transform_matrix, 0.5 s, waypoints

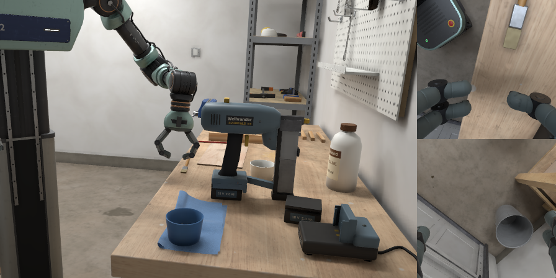R 656 -237 254, 0 0 -100, 0 100 0, 126, tips 0 -75 146, 12 74 147, -12 74 147. L 345 349 65, 6 -13 -99, 55 83 -7, 35, tips 0 30 131, 12 -23 130, -12 -23 130. Camera 1264 -231 397, -77 59 -24, 60 80 4
right matrix: -1.000 0.000 -0.002 0.656 0.000 1.000 -0.001 -0.237 0.002 -0.001 -1.000 0.254; gripper: 0.126; thumb: 0.000 -0.075 0.146; index: 0.012 0.074 0.147; middle: -0.012 0.074 0.147
left matrix: -0.836 0.546 0.059 0.345 0.536 0.835 -0.126 0.349 -0.118 -0.074 -0.990 0.065; gripper: 0.035; thumb: 0.000 0.030 0.131; index: 0.012 -0.023 0.130; middle: -0.012 -0.023 0.130

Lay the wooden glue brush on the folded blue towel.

right matrix: -1.000 0.000 -0.001 0.657 0.000 1.000 -0.001 -0.237 0.001 -0.001 -1.000 0.254
left matrix: -0.771 0.631 -0.084 0.300 0.635 0.772 -0.028 0.423 0.047 -0.076 -0.996 0.073; gripper: 0.030; thumb: 0.000 0.024 0.129; middle: -0.012 -0.023 0.131
